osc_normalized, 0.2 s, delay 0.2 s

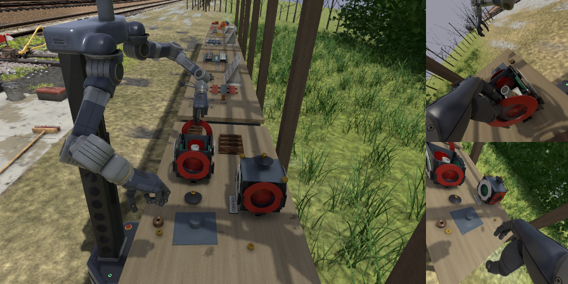R 295 -572 302, 0 0 -100, 87 50 0, 58, tips 15 10 124, 24 83 125, 6 83 125, -10 40 66, -21 39 59. L 387 104 258, 0 -11 -99, 0 99 -11, 0, tips 15 -41 123, 24 -51 125, 6 -52 125, -10 -43 56, -22 -42 51. Base. Camera 468 -1160 841, 1 87 -48, 100 2 5

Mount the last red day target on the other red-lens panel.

[0.000, 0.000, 0.000, 0.000, 0.000, 0.000, -0.19, 0.000, 0.000, 0.000, 0.000, 0.000, 0.000, 0.000, 0.000, 0.000, 0.000, 0.000, 0.000, 0.000, 0.000, 0.000, 0.000, 0.000, 0.000, 0.000, 0.000, 0.000, 1.00, 0.000, 0.000, 0.000, 0.000, 0.000, 0.000, 0.000, 0.000, 0.000, 0.000, 0.000, 0.000, 0.000, 0.000, 0.000, 0.000, 0.000, 0.000]
